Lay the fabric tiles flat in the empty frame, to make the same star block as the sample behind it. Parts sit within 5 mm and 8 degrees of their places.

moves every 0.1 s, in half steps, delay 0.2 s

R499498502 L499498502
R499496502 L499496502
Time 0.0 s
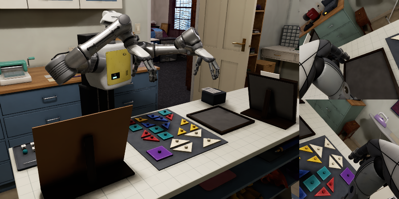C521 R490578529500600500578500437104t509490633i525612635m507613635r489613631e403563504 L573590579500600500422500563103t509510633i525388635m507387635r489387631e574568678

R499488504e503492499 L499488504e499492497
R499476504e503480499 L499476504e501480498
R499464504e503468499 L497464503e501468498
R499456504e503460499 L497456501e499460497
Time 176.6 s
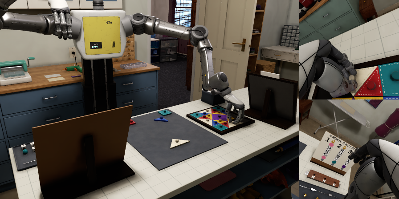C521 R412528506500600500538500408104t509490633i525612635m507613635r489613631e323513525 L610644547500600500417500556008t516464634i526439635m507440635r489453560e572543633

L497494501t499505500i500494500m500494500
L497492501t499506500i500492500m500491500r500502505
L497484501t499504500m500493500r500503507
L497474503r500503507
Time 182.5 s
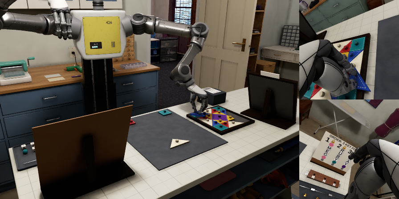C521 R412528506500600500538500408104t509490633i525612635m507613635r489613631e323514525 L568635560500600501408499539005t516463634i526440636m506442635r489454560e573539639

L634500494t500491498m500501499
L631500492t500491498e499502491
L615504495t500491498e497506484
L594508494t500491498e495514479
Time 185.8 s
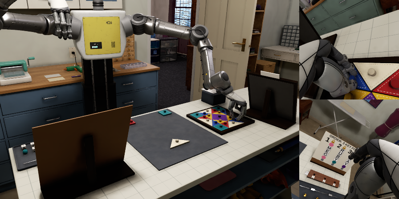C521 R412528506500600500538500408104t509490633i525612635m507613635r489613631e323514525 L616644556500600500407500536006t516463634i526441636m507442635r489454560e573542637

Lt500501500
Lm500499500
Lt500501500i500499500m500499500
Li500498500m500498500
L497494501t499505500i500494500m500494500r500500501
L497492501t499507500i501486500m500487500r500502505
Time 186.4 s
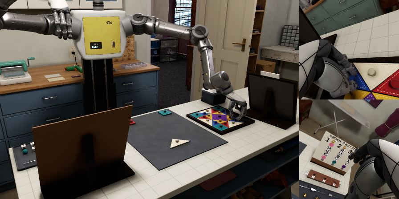C521 R412528506500600500538500408104t509490633i525612635m507613635r489613631e323514525 L616644556500600500407500536009t516465634i526440636m507440635r489454560e573542637

L497484501t499505500i500489499m500489500r500501506
L497474501t500502500i500495499m500494500r500501506
L491470497500502500500t500499500i499501500m500499500r500501506
L476472489500504500500t500498500m500501500r500501505
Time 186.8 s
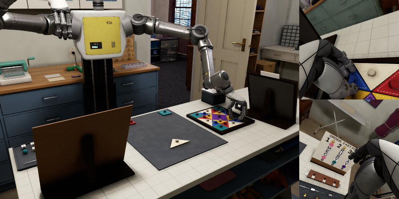C521 R412528506500600500538500408104t509490633i525612635m507613635r489613631e323514525 L616643556500600500407500536026t515471634i526428636m507429635r489455564e573541637

L456478473500510500500e498488487
L432484458500516500500e496494475
L408490443500522500500e493500466
L393494433500524500500
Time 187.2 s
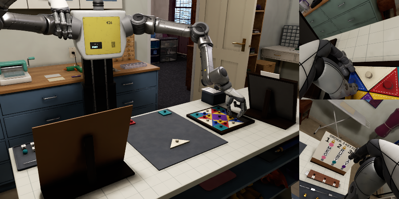C521 R412527506500600500538500408104t509490633i525612635m507613635r489613631e323513525 L611637553500600500408500540025t515470634i525429636m507429635r489456570e573538638

L387498431500526500500
L384498428500528500500e483516447
L384498428500528500500e480514439
L385498430500526500500e475516433
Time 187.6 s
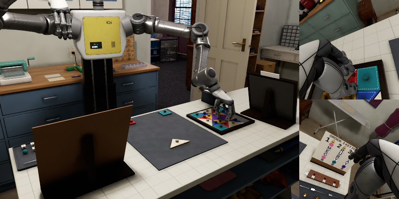C521 R412528506500600500538500408104t509490633i525612635m507613635r489613631e323513525 L590636539500600500417500555024t515470634i525429636m507429635r489456571e572539630

L385498430499526502500e473518435
L384498428499528502500e468516431
L384498428500528500500e462518429
L386498428500528500500e457520427
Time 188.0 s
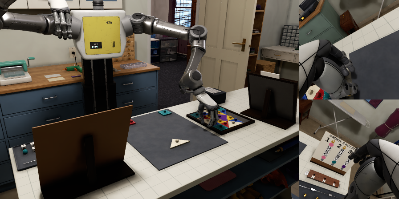C521 R412528506500600500538500408104t509490633i525612635m507613635r489613631e323513525 L565637523500600500430500571024t515470634i525429636m507429635r489456571e567542617

L394504435499526502500e455518430
L408510443497522501500
L429512457498516499500
L452514474500510500500
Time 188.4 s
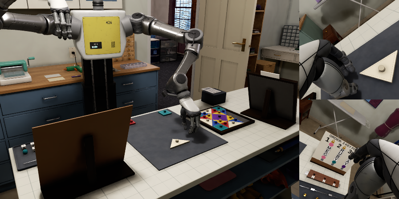C521 R412528506500600500538500408104t509490633i525612635m507613635r489613631e323513525 L540637507500600501446499584024t515470634i525429636m507429635r489456571e558545602

L475510487499506502500
L491504497
hold
hold
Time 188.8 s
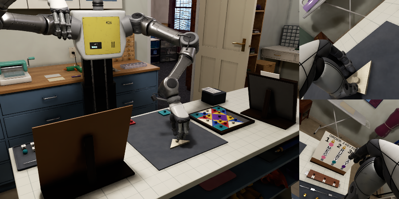C521 R411528506500600500538500408104t509490633i525612635m507613635r489613631e323513525 L528640500500600501454499589024t515470634i525429636m507429635r489456571e552549595

hold
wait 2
L503498503
hold
L502498505
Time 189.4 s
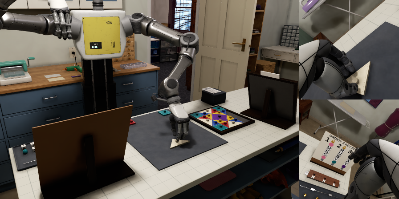C521 R411528506500600500538500408104t509490633i525612635m507613635r489613631e323513525 L528640500500600500454500589024t515470634i525429636m507429635r489456571e552550595

hold
hold
L500512500t500498500i500503500m500502500
L499524497t501495500i500506500m500505500
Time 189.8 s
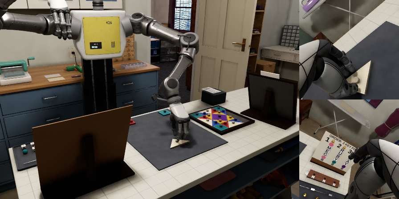C521 R412528506500600500538500408104t509490633i525612635m507613635r489613631e323513525 L529640500500600500454500589024t515470634i525429636m507429635r489456571e553550596

L499522497i500506500
L500510500t501495500i500506500m500505500
L501504503t501496500i500506499m500505500
Lt501496500i500507499m500505500e494500493
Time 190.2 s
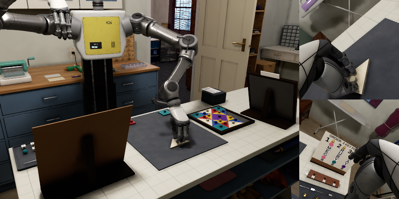C521 R412528506500600500538500408104t509490633i525612635m507613635r489613631e323513525 L529644499500600500454500589016t516466634i525434636m507433635r489456571e551553595

Lt500498500i500504500m500505500
L499500502t500501500i500501500m500505500
Lm500503500
Lt501494499i499504499m500501499
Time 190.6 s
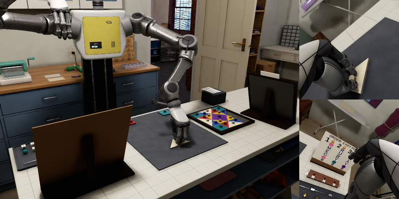C521 R412528506500600500538500408104t509490633i525612635m507613635r489613631e323513525 L529645499500600500454500589008t516463635i526439636m507438635r489456571e551552595

Lt501488497i499506498m500502498r500500497
L501498504t501488497
L501486504t501489497i499506498m499504498r500500497
L501472503t501491497i499505498r500500497
L506466507498496499500t501492497r500500497
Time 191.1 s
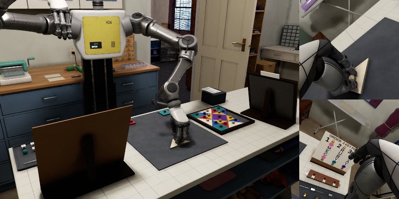C521 R411528506500600500538500408104t509490633i525612635m507613635r489613631e323513525 L529645499500600500454500589006t516462635i526440636m507439635r489456569e551552595

L515466516498492499500t501492498i498506498m500503499r500500497
L536468535500482500500t501491498r500499497e523474519
L557470553502472501500
L576480571502462501500t501490497i499507498r500499497
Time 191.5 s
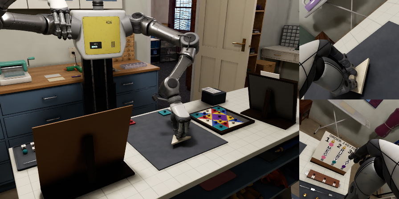C521 R411528506500600500538500408104t509490633i525612635m507613635r489613631e323513525 L531639501500600499451501587006t516462634i526440636m506440635r489456565e554549597

L587492581500456500500t501491497r500499498e534494553
L592498585500452500500t500491497r500499498e531492554
L592500587502452501500t500491497r500499499e528492551
L592500585502452501500t500491497r500499499e526492552
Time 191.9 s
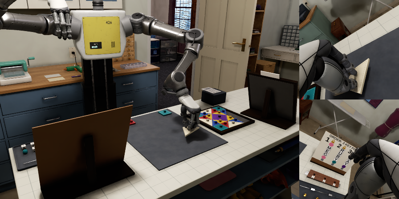C521 R412528506500600500538500408104t509490633i525612635m507613635r489613631e323513525 L546635515500600499430500571005t516462634i526440636m506440635r489455562e562545607

L592500585501452498500t500490497e522494551
L592498585501454498500t500490498e520490550
L592500585503454499500t500490498e516488542
L591498584502452501500t500491497e513492539
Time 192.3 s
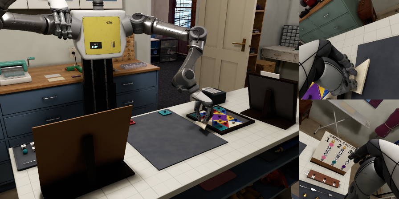C521 R412528506500600500538500408104t509490633i525612635m507613635r489613631e323513525 L566635533500600499409500542005t516462634i527440636m507440635r489453560e568542620

L591500584500452500500t500491497e512490536
L592500585501452498500t500491497
L592498585503454499500t500491497
L591498584502454501500t500491497
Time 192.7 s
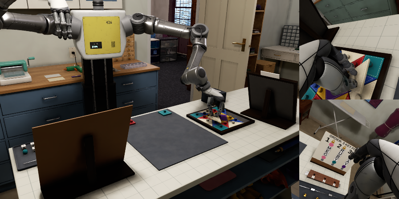C521 R412528506500600500538500408104t509490633i525612635m507613635r489613631e323513525 L586635551499600499400500507005t516462635i527440636m507440635r489453560e572539631

L587500581500454500500t500491497
L578506573501458498500t500491497e502502513
L563508559501466498500t500491497e500504500
L544510542501478498500t500491497
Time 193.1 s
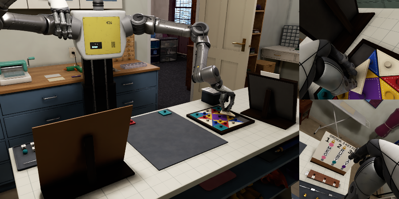C521 R412528506500600500538500408104t509490633i525612635m507613635r489613631e323514525 L607635569499600499404499472005t516462634i527440636m507440635r489453560e574538639

L525508526501486498500t500491498
L510502512t500491498
Lt500490498
Lt500490497i498507497
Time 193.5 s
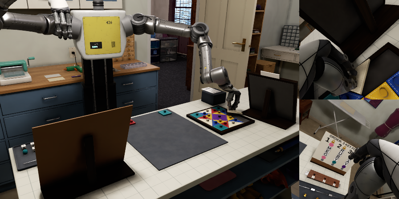C521 R412528506500600500538500408104t509490633i525612635m507613635r489613631e323513525 L617638579500600499411500454005t516462634i527440636m507440635r489453560e574539641

Lt500490497
L497498501t500490497
Lt500491497
L496498501t500491497
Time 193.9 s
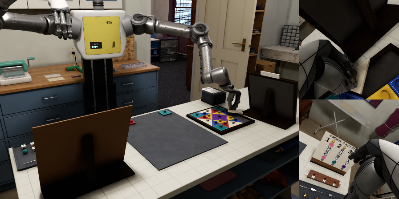C521 R412528506500600500538500408104t509490633i525612635m507613635r489613631e323513525 L618638579500600500411500454005t516462635i526440636m507440635r489453560e574539641

Lt500491497
L496496501t500490497
Lt500490497
Lt500490497
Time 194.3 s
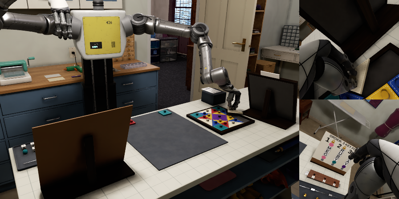C521 R412528506500600500538500408104t509490633i525612635m507613635r489613631e323513525 L618638579500600500411500454005t516462634i526440636m507440635r489453560e574539640

Lt500490497
L497504501500498500500t500490497
L496516501500494500500t500490497
L496522501500492500500t500490497
L496520501t500490497
L497514503t500490497
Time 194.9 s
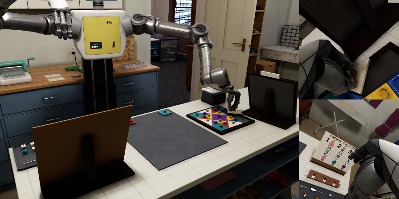C521 R412528506500600500538500408104t509490633i525612635m507613635r489613631e323513525 L617640579500600500412500452005t516462634i526440636m507440635r489453560e573541639

L496508505t500490497
L496504505t500490497
L496502505t500490497
L497502503t500490497
